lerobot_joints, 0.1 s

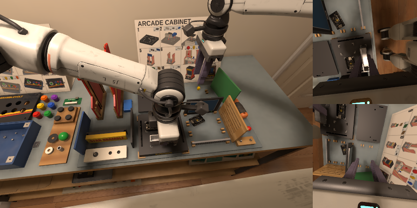R joints 106 37 -116 81 106 -77 -49, 540 -239 153, 0 0 -100, 100 -3 0, 46. L joints 98 -1 -111 101 -86 68 8, 329 -61 78, 0 0 -100, -100 4 0, 21. Torso joints 387. Base. Head -8 54. Camera 142 -10 547, 58 -8 -81, -14 -99 0
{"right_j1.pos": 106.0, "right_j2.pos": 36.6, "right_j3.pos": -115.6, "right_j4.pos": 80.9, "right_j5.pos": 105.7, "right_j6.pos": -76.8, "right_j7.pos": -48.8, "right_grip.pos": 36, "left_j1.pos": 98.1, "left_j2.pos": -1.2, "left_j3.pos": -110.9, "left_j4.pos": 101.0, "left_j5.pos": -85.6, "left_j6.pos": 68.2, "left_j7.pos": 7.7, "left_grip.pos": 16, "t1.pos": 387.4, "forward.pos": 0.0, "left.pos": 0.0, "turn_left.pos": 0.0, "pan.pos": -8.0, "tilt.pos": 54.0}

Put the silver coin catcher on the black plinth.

{"right_j1.pos": 106.0, "right_j2.pos": 36.6, "right_j3.pos": -115.6, "right_j4.pos": 80.9, "right_j5.pos": 105.7, "right_j6.pos": -76.8, "right_j7.pos": -48.8, "right_grip.pos": 36, "left_j1.pos": 97.7, "left_j2.pos": -1.3, "left_j3.pos": -111.2, "left_j4.pos": 100.9, "left_j5.pos": -85.9, "left_j6.pos": 67.9, "left_j7.pos": 7.7, "left_grip.pos": 0, "t1.pos": 387.4, "forward.pos": 0.0, "left.pos": 0.0, "turn_left.pos": 0.0, "pan.pos": -8.0, "tilt.pos": 54.0}
